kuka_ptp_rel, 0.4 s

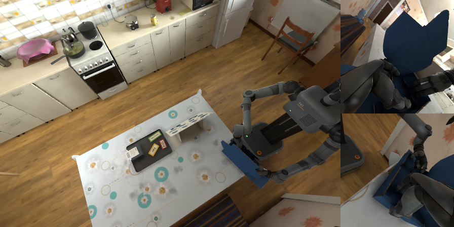R joints 53 37 -50 89 77 -76 -55, 597 -70 68, 19 -20 -96, -20 95 -23, 46, tips 16 20 125, 26 78 126, 6 87 124, -17 91 121. L joints 2 21 -3 99 90 -48 22, 571 127 71, 3 -99 -11, -99 -4 10, 48, tips 22 -2 124, 27 -89 125, 6 -44 72, -13 -40 64. Torso joints 594. Base. Camera 1182 37 1403, -13 -43 -89, -90 42 -7

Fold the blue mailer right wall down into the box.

R: PTP_REL {A1 -1.27, A2 -0.70, A3 1.43, A4 -3.10, A5 3.28, A6 0.81, A7 -4.17}
R: GRIP(36.5)
R: SET_thumb({thumb_x -1.7, thumb_y -14.6, thumb_z 3.8})
R: SET_index({index_x -0.3, index_y 3.2, index_z 1.0})
R: SET_middle({middle_x 0.0, middle_y 0.4, middle_z 0.3})
R: SET_ring({ring_x -0.1, ring_y 0.9, ring_z 0.0})
L: PTP_REL {A1 -0.02, A2 0.08, A3 0.06, A4 0.10, A5 -0.02, A6 -0.05, A7 0.10}
L: GRIP(34.4)
L: SET_thumb({thumb_x 0.8, thumb_y -0.3, thumb_z 0.0})
L: SET_index({index_x 0.3, index_y 1.6, index_z -0.1})
L: SET_middle({middle_x 0.0, middle_y 0.1, middle_z 1.0})
SET_base({forward -0.1, left 0.0, turn_left 0.06})
